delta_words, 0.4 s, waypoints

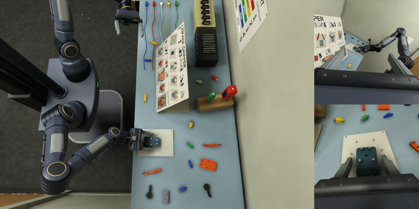R -44 1089 126, 81 58 -5, -7 0 -100, 72. L -138 832 627, 19 7 -98, -91 -37 -20, 110. Base. Camera 1917, -1 96 30, 100 1 0

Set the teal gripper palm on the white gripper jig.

R right 0 tipaway 0 close 40 L away 1 tipaway 0 B500500500
